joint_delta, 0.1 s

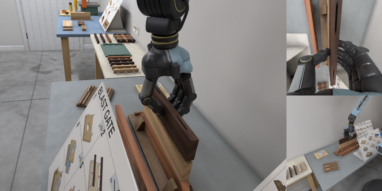R joints -19 29 11 121 -22 22 36, 592 270 987, 17 4 -98, 96 19 18, 14, tips 0 -23 175, 30 14 178, 0 15 177, -30 15 178. Torso joints 575. Camera 454 -214 1305, 12 86 -50, 99 -10 8

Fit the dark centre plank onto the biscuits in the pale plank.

R497504497500498495502486t500526488i500486494m500488495r500485494
